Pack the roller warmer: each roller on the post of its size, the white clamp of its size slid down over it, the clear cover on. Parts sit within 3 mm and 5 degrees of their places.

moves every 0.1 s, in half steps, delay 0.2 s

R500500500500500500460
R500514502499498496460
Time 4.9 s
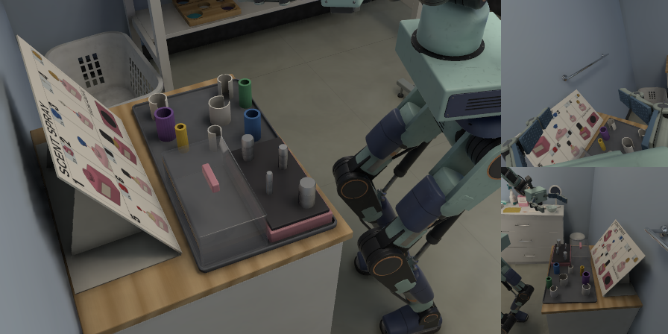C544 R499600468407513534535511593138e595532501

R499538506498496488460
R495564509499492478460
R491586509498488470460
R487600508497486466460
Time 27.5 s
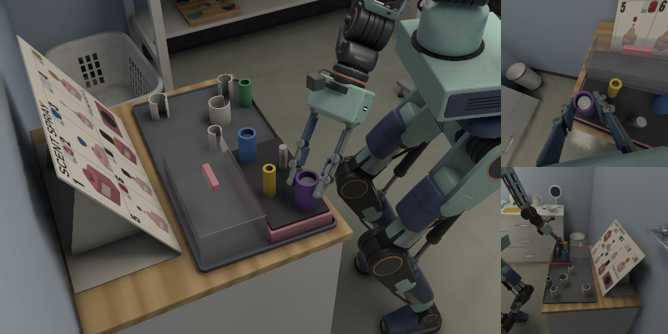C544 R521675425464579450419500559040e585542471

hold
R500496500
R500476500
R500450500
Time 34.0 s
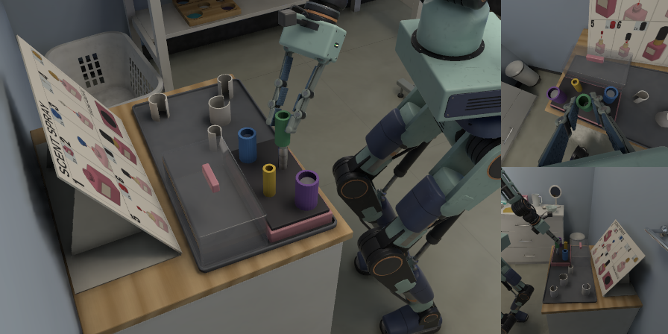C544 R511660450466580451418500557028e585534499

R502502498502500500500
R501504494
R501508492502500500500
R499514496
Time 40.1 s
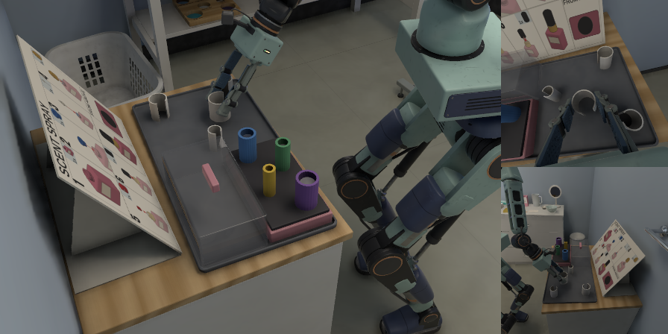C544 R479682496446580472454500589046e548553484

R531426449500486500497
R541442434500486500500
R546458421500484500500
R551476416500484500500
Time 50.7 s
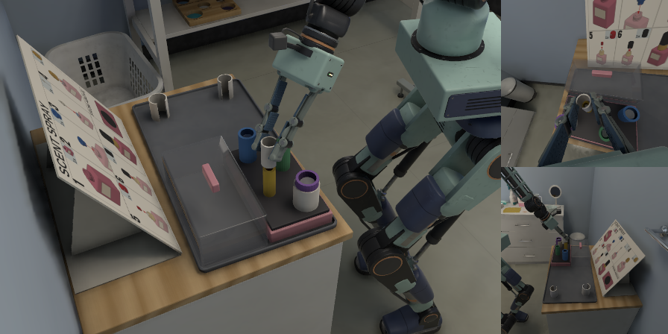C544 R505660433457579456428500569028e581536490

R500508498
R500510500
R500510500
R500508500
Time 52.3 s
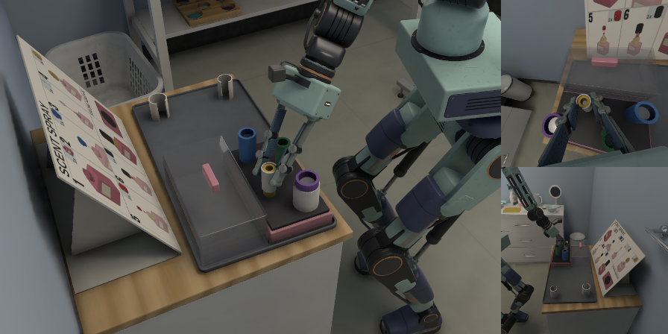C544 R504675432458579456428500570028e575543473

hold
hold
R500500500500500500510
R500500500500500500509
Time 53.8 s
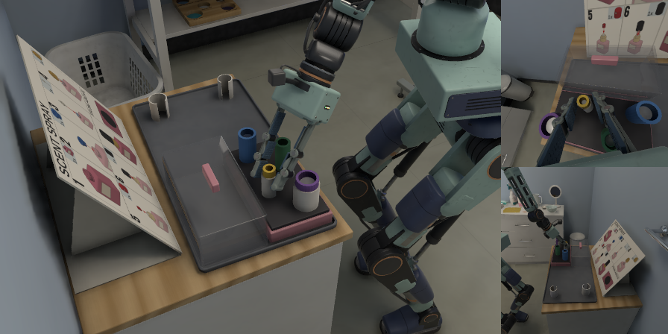C544 R504675432458579456428500570037e575543474

R449452555500520500500
R430486576500528500500
R426498581500532500500
R426500583500534502500
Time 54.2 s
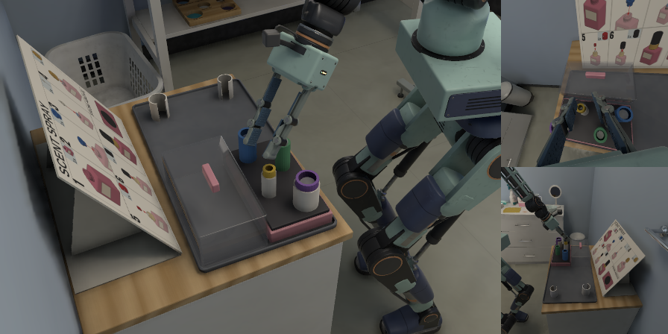C544 R500660437454579459434500575037e580536491

R426498583500536502500
R430500580500536502500
R430498580500538502500
R432500578502538500500
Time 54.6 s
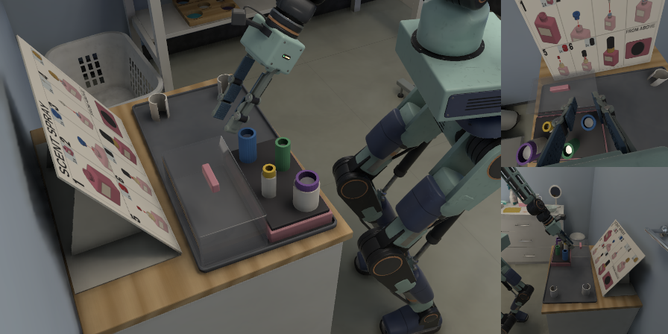C544 R484660455446579472454500589037e576537490

R430498576500538502500
R430498578500538502500
R432498576500536502500
R430504580500538502500
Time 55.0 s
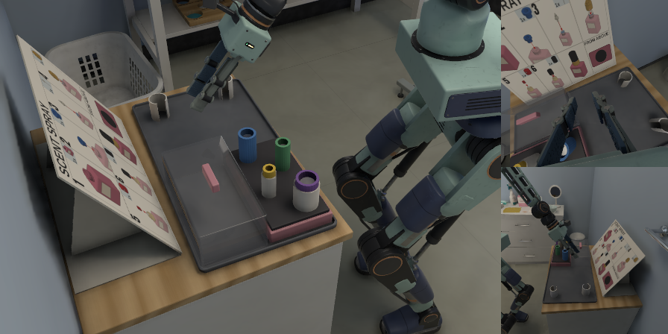C544 R469660472440579488481500598037e570540488

R430514578500536502500
R433530574502534502500
R441552569502532500500
R456566550500528502500
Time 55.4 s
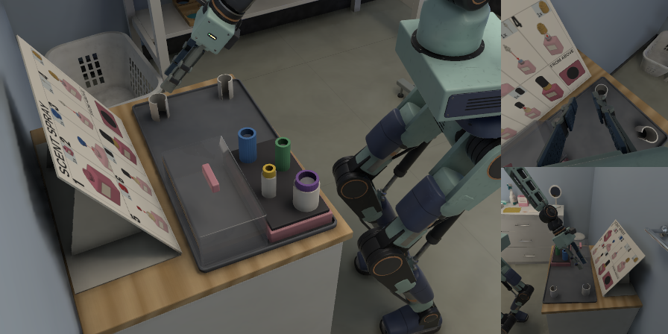C544 R454661489438578505508500600037e559544488

R475568528500522502500
R491548505500512502500
R498522500
R500504500
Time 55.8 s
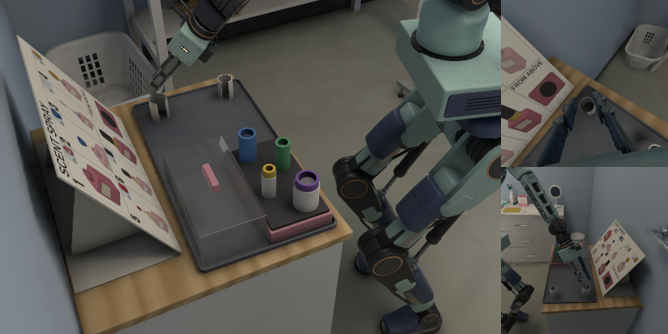C544 R445674501441578518529500596037e547556478

hold
hold
hold
R500500500500500500517
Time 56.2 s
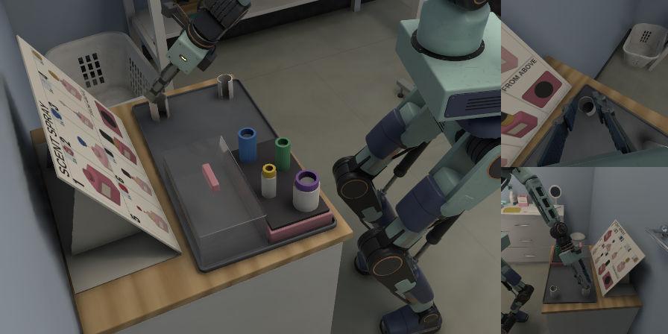C544 R444677501440578519531500595037e545559475

hold
hold
hold
R500504500
R500526500
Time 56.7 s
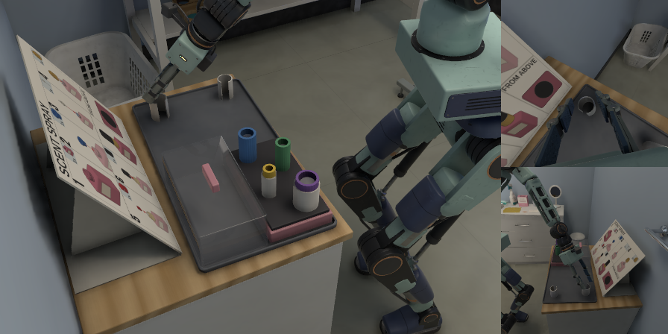C544 R444677501440578519531500595054e545559475

R498550500
R498550500
R498536498
R500518498
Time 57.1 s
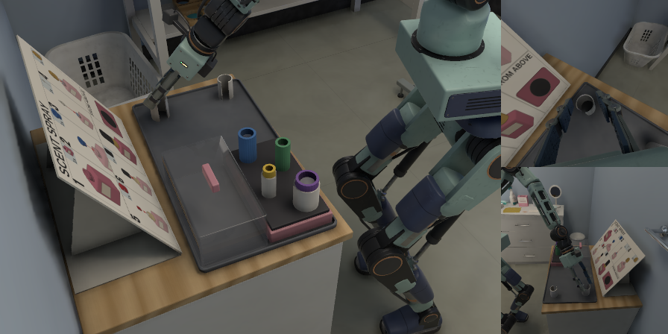C544 R444682501441578519531500595054e543563471

R500506500
hold
hold
R500500500500500500483
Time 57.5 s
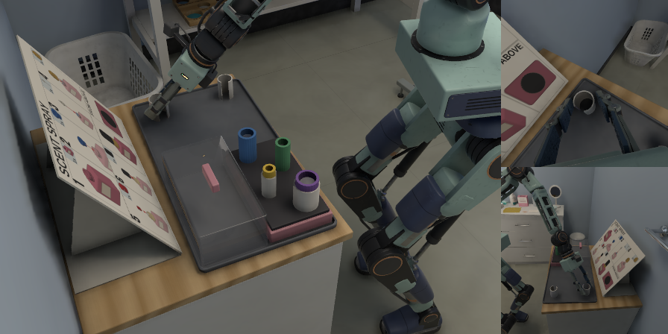C544 R444687501440578519531500595054e541568467

hold
hold
hold
R500496500
R502476498500496500500
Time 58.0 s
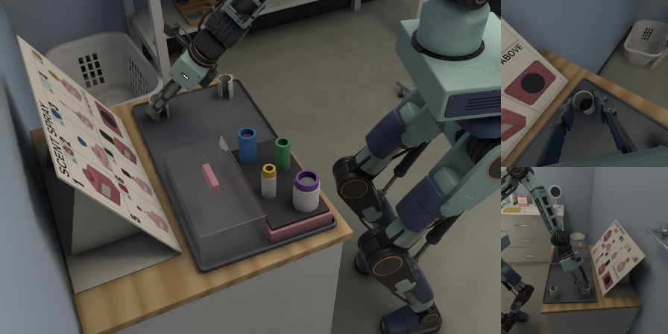C544 R444687501440578519531500595040e541568467

R505450493500490500496
R518428485500482500500
R533416473500476500500
R551420459500470500500
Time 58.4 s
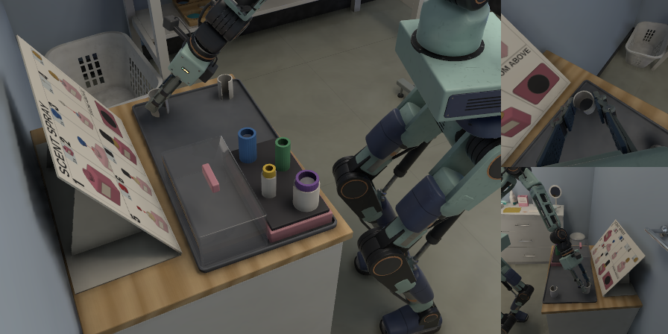C544 R444682500440578517527500596040e544563470

R563436447502468500500
R572454438500466498500
R578470433500466498500
R581482430500466498500
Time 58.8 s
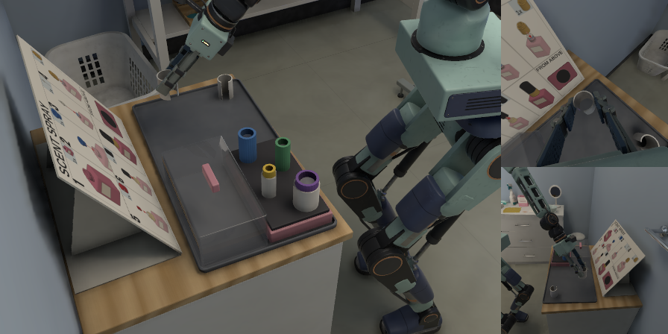C544 R455665492437577505507500600040e558547480

R583492428500466500500
R583498430500466500500
R583502430500466498500
R583502430500470498500
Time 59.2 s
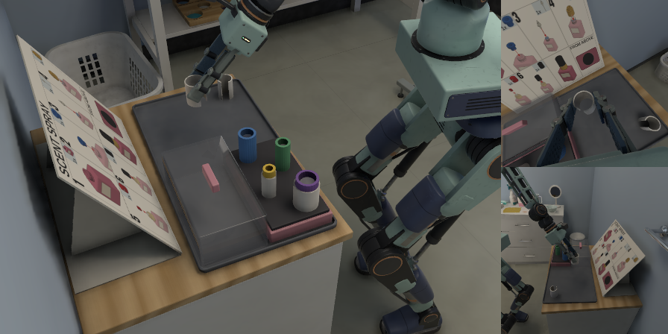C544 R472660477438578489482500598040e573540484

R580502433500474500500
R565502445500480500500
R544502464500488498500
R522500483498494498500
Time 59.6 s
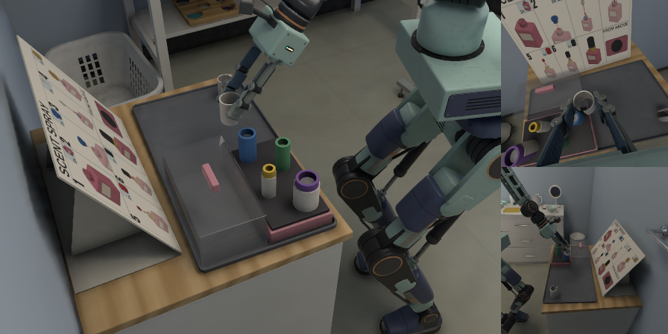C544 R489660462442578475460500592040e583537486

hold
hold
hold
R497502494
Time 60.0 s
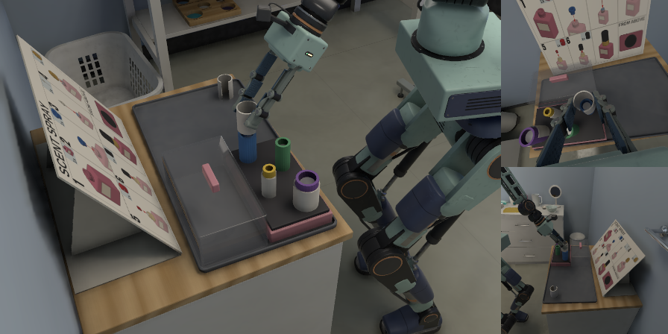C544 R495661457444578471455501589040e586536487

R497506490502500500500
R497508494
R500508498
R500510500
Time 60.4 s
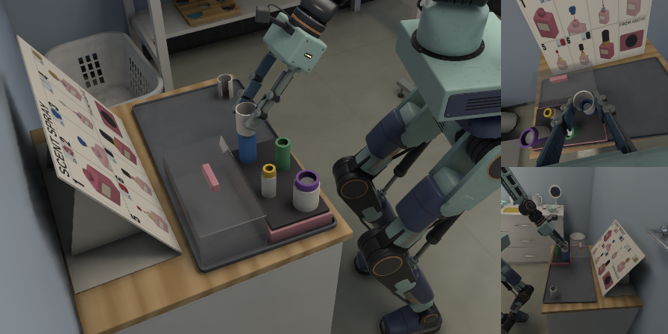C544 R495661456444578472455500589040e585536486

R500510500
hold
R500502500
hold
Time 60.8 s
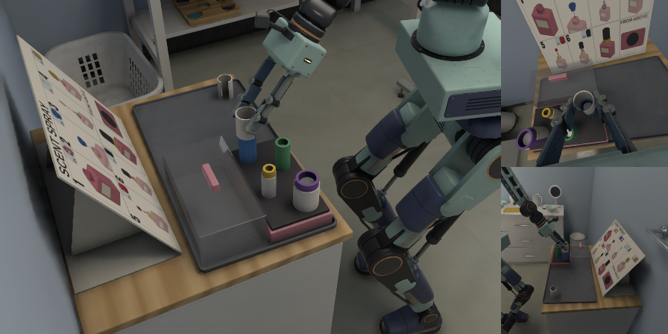C544 R495663456444578472455500589040e584537483

hold
R500514502
R500528502
R498540500e475522453
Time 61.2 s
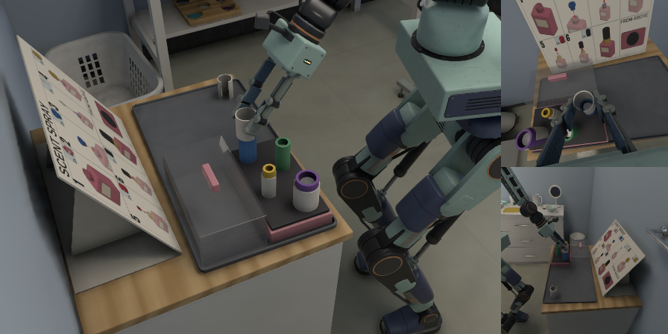C544 R495663456444578472455500589040e584537482

R500546500e472528445
R500546500e474534443
R500542500e479534448
R500530500
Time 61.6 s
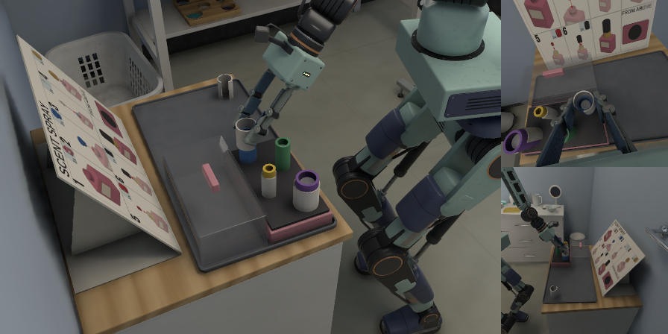C544 R495671456444578472455500589040e580542472

R500520500
hold
R500502500
hold
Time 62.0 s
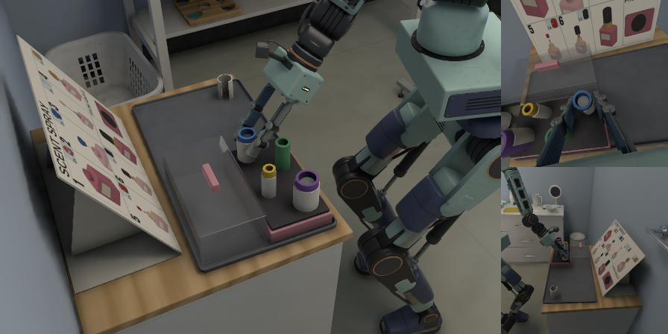C544 R494678456444578472455500589040e576548464

hold
R500500500500500500510
R500500500500500500509
hold
hold
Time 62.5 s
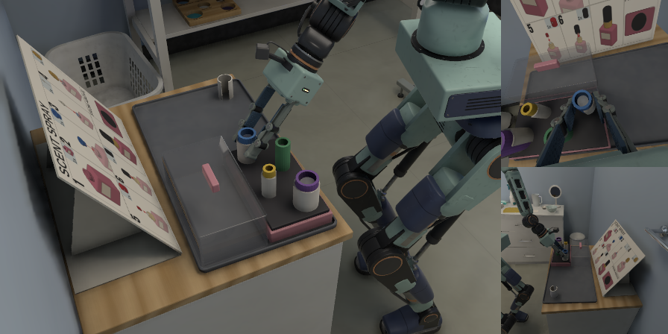C544 R494678456444578472455500589041e576548464

R500488500
R500464500
R500436500
R500414502
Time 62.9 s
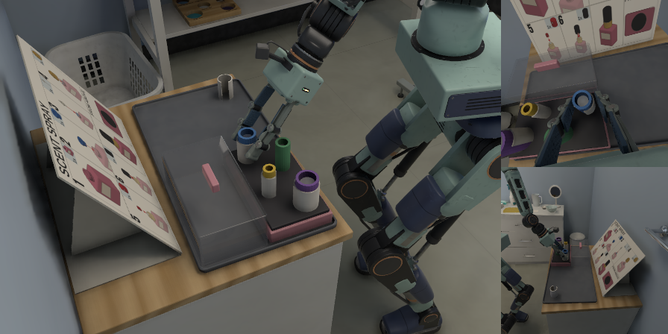C544 R494678456444578472455500589049e577547465

R493420525500496500500
R484450563500492500500
R476480590500490500500
R477496598500490498500
